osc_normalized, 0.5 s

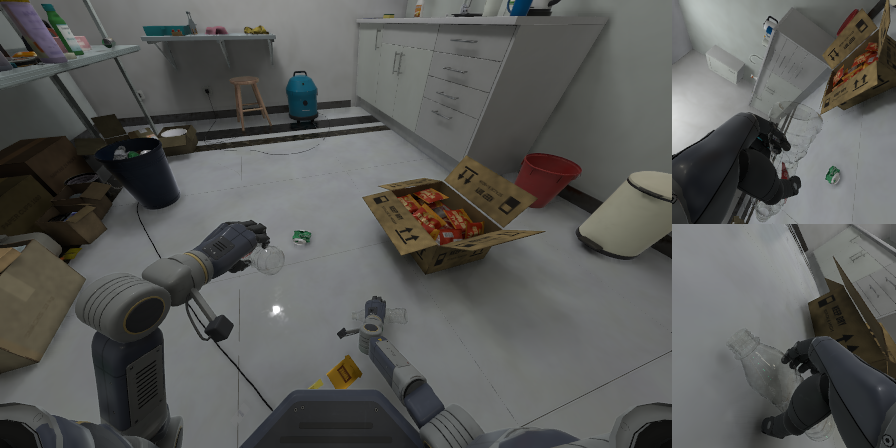R 530 -159 23, 19 -35 -92, 98 1 20, 78, tips 14 -1 124, 21 91 125, 4 92 125, -13 92 122, -28 93 108. L 439 179 514, 58 0 -82, -67 57 -47, 37, tips 15 -20 124, 21 -70 125, 4 -75 125, -12 -74 121, -28 -90 109. Base. Head 0 42. Camera 115 0 892, 74 0 -67, 0 -100 0

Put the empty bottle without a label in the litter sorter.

[0.000, 0.000, 0.000, 0.000, 0.000, 0.000, -0.26, 0.000, 0.016, -0.002, 0.000, -0.047, 0.000, 0.000, -0.046, 0.000, 0.000, -0.047, 0.000, 0.000, -0.049, 0.002, 0.000, 0.000, 0.000, 0.000, 0.000, 0.000, 0.54, 0.000, 0.000, 0.000, 0.000, 0.000, 0.000, 0.000, 0.000, 0.000, 0.000, 0.000, 0.000, 0.000, 0.000, 0.000, 0.000, 0.000, 0.000, 0.000, 0.000]
